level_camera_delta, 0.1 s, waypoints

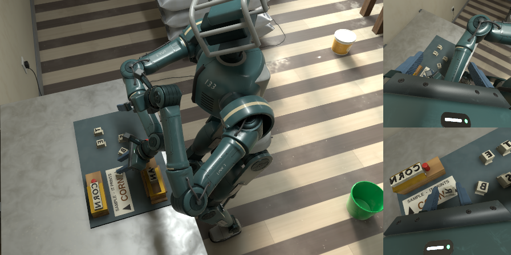R -259 1156 719, -73 68 -2, -3 -1 100, 42. L -176 881 794, -54 66 52, 77 13 63, 110. Base. Camera 1231, 0 79 61, 100 0 0

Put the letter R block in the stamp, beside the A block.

R494515499500500500500 B500499500
